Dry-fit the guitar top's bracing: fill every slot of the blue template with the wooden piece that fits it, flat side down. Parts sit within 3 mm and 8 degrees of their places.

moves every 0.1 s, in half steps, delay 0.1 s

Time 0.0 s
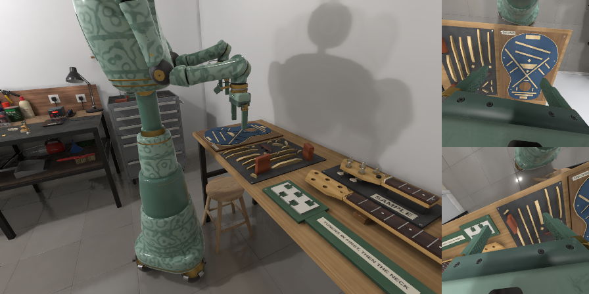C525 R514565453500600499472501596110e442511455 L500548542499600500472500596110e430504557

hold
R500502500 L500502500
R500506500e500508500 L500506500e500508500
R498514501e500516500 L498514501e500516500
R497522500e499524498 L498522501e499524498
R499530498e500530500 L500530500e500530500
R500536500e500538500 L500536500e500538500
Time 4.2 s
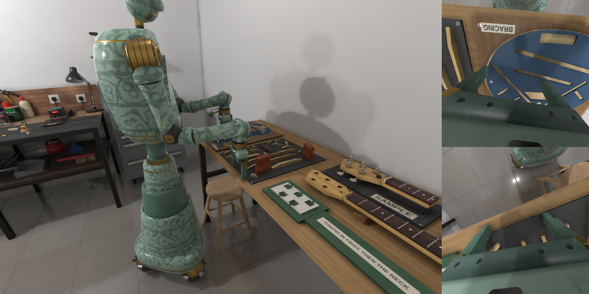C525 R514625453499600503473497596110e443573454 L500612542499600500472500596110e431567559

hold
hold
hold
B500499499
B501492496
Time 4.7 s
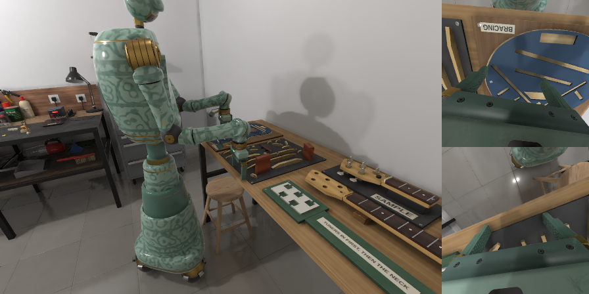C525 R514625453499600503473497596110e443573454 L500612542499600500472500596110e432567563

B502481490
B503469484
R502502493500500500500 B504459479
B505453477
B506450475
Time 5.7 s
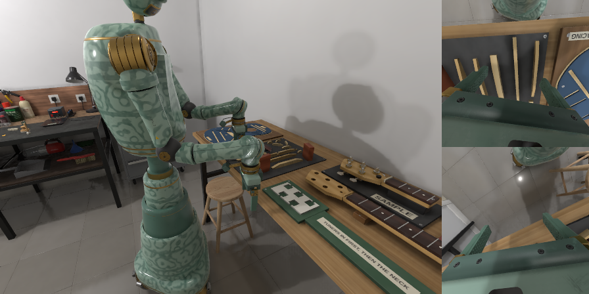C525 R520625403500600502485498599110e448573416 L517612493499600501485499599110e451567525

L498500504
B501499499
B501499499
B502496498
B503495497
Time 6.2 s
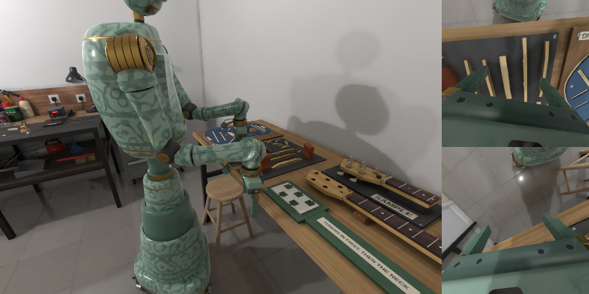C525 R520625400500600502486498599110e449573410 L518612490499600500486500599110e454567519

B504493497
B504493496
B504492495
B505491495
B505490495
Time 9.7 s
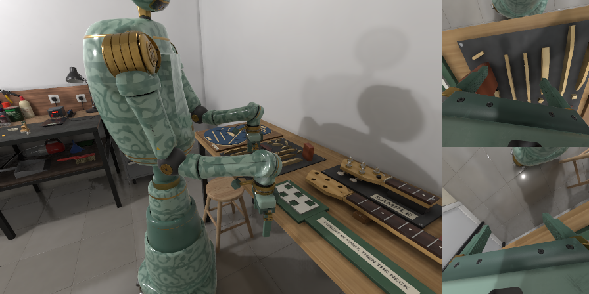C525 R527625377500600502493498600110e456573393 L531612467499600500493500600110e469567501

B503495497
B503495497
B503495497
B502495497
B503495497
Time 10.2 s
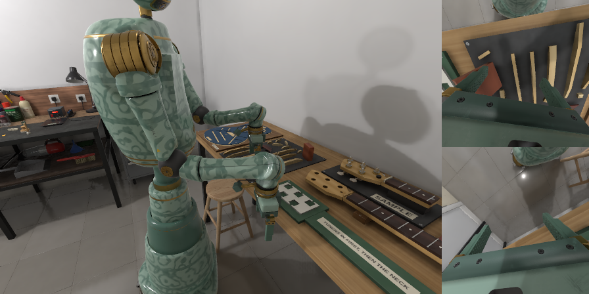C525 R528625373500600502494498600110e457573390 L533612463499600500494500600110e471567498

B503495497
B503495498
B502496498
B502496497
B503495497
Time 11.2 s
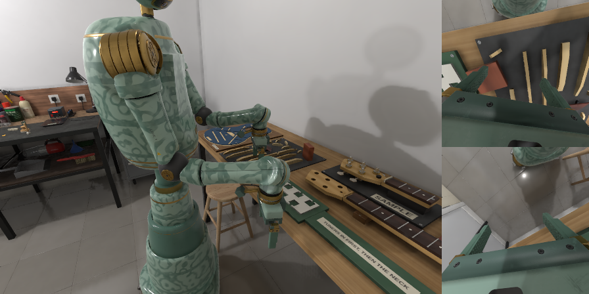C525 R529625367500600502496498600110e459573385 L536612457499600500495500600110e475567493

B502497498
B502497498
B502497498
hold
B501498499
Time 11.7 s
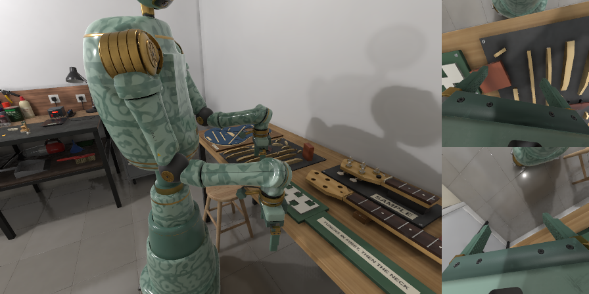C525 R530625365500600502496498600110e460573383 L537612454499600500496500600110e476567491

B501498499
hold
B501499499
hold
hold
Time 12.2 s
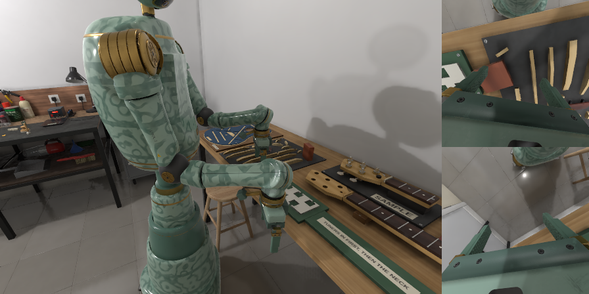C525 R530625364500600502497498600110e460573382 L538612453499600500497500600110e477567490

B500499500
B503494497
B508485491
B512478487
B512478488
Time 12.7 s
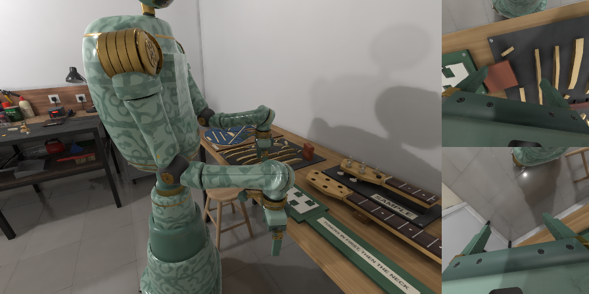C525 R531624359500600501498499600110e461573379 L540612449500600500498500600110e479567487

B507488493
hold
hold
hold
hold
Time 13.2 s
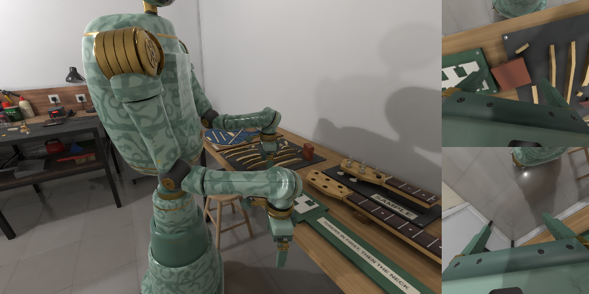C525 R532624353500600502500498600110e463573373 L543612443500600500500500600110e483567480

hold
hold
hold
hold
hold
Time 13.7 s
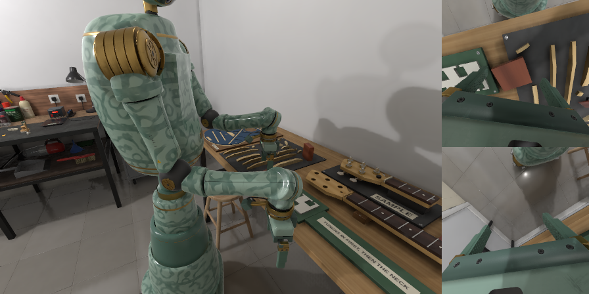C525 R532625353500600502500498600110e463573373 L543612442499600500500500600110e483567480

L500480500
L498458501499500498500
L500434500
L502424506e502492468
L520440538501496502500e516492498
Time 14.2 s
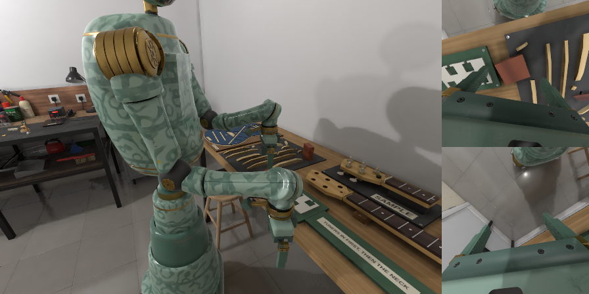C525 R532625352500600502500498600110e463573373 L543602442500600499500501600110e482567477

L537470575501494502500e527492530
L547490598500494500500
L550496601500494500500
L549494599502492499500
L549488597502492499500
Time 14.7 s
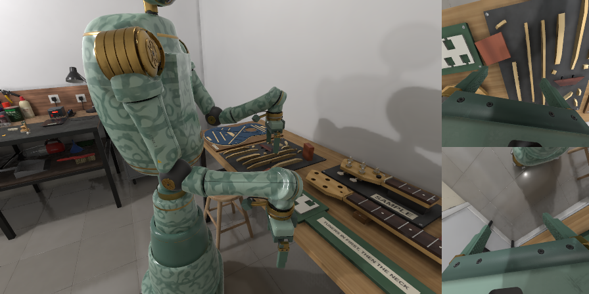C525 R532625353500600502500498600110e463573373 L553596462500600500495500600110e488564484

L542486584500494500500
L534488568500494500500
L518494539
hold
hold
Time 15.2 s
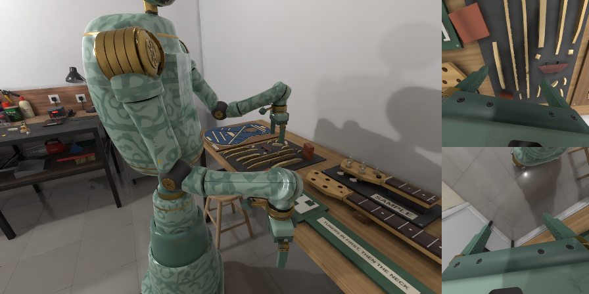C525 R532625352500600502500498600110e463573373 L562594479500600499490501599110e495560494

hold
hold
Re497502487
Re494502477
hold
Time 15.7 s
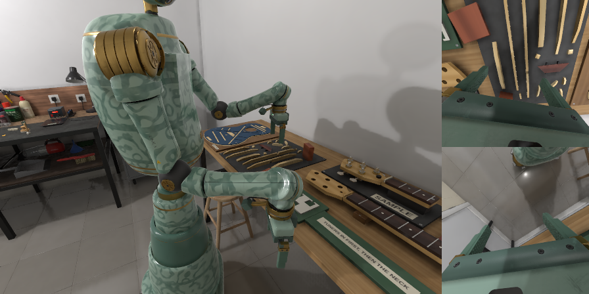C525 R532625352500600502500498600110e463573372 L562594479500600500490500599110e495560494

hold
hold
hold
B504496504
B510488510
B517481517
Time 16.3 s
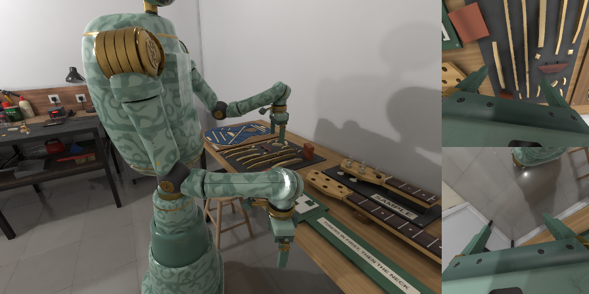C525 R533625352500600502499498600110e463574370 L562593479500600500489500599110e495560494

B523476522
B525473524
B524474523
B521478520
B515484514
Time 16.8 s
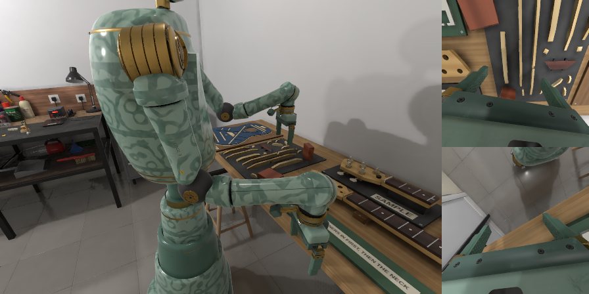C525 R551625347500600502492498600110e479574360 L570594476500600500482500598110e501560486

B507492507
hold
hold
L497498502
hold
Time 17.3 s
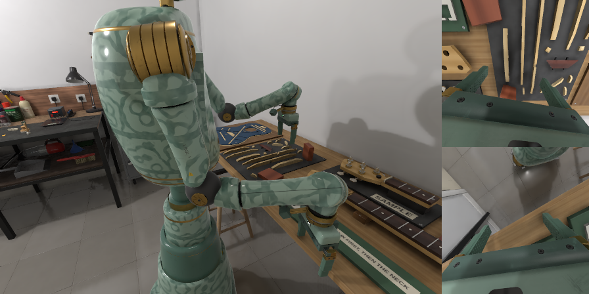C525 R555625346500600502490498599110e484574357 L571593475500600500480500598110e503560483

hold
hold
hold
R498480501
R499458498
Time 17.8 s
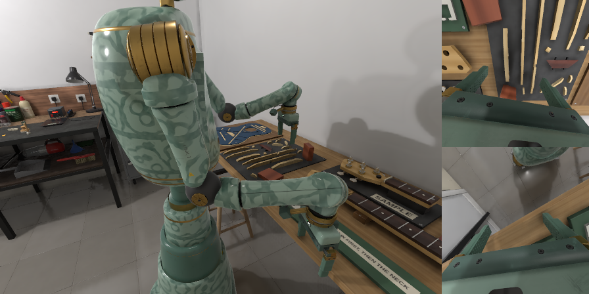C525 R555625346500600502490498599110e484574357 L572593475500600500480500598110e503560483

R498434497
R491422495e501498443
R473422486500504500500e490496423
R456430474500508503500
R444436468500510503500
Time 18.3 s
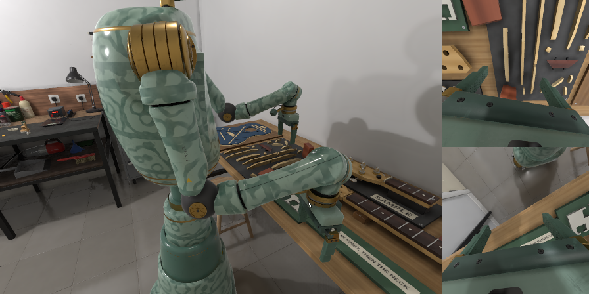C525 R552607344501600501492499600110e483573346 L572593475500600500480500598110e503560483

R440440463500510500500e465478395
R439442462500510500500e463464383
R437440463500510503500e465452379
R437440463500512503500e467444391
R439442465500512503500e465444408
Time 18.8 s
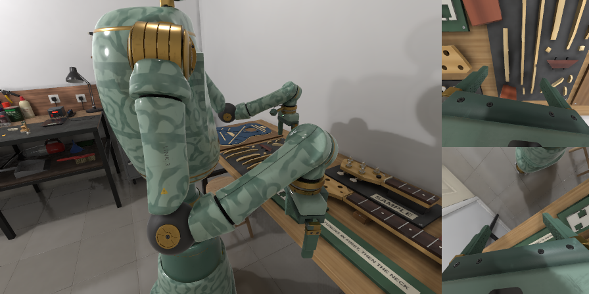C525 R537591335501600500500500600110e474567319 L572593475500600500480500598110e503560483

R443446466500510503500e466446425
R452452472500508503500e469454442
R471470482e483472465
Re494488487
hold
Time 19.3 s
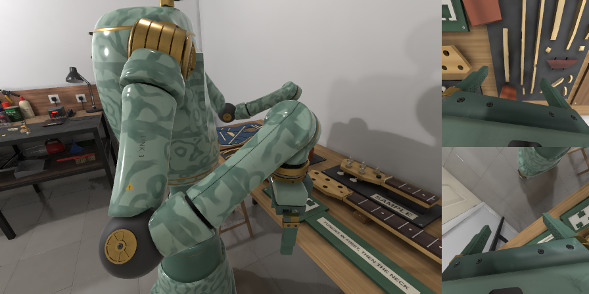C525 R526580329501600500507500600110e466555302 L572593475500600500480500598110e503560483

hold
hold
Le503492533
Le507482566
Le511472581
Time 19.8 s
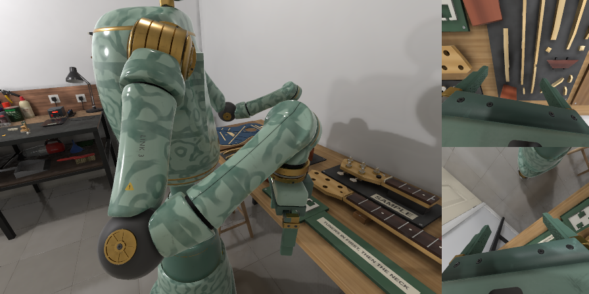C525 R526580328500600500507500600110e466555302 L572593475500600500480500598110e504560485

Le512464580
L499500498e515458573
Le516452569
L497500500e519448562
Le518444555
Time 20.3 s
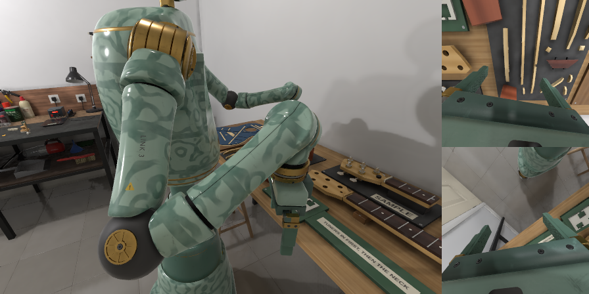C525 R526580329500600500507500600110e466555301 L572593475500600501480499598110e507550505

Le520442548
Le521440539
Le522440534
Le522438528
L497500500e522442521
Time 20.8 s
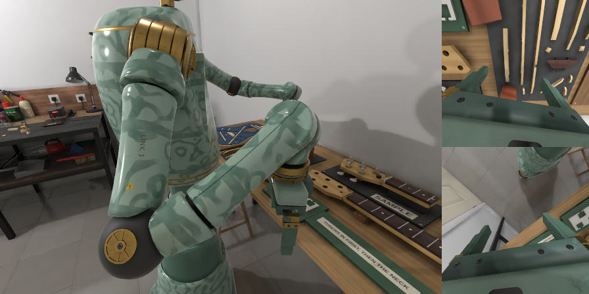C525 R526580329500600500507500600110e466555302 L572593475501600500479500598110e512535516

Le512464511
hold
hold
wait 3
R499500498
hold
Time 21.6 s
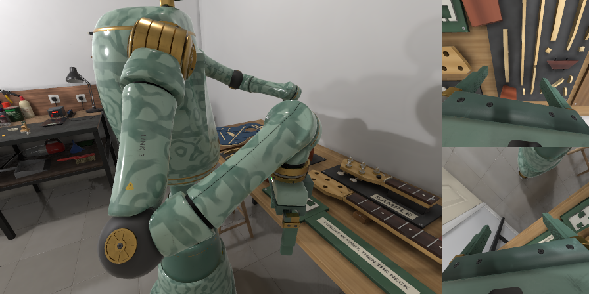C525 R526580329500600500507500600110e466555302 L572593475500600500479500598110e515528519

R500502500
R500502500
R500502500e500504497 Le501502502
R500504500e502504496
R500504500e502506496
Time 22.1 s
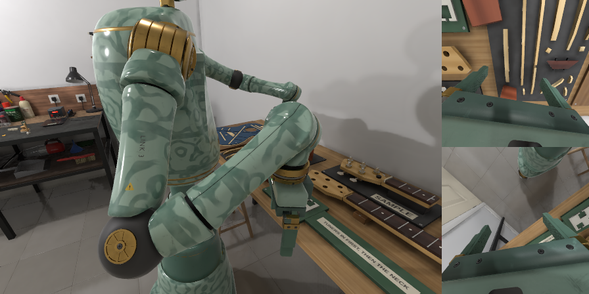C525 R526581328500600500507500600110e466555302 L572593475501600500479500598110e515528519

R500502500
R498504501
R498504501 L498498501
R499506498e500508500 Le501504502
R499506498e502508496
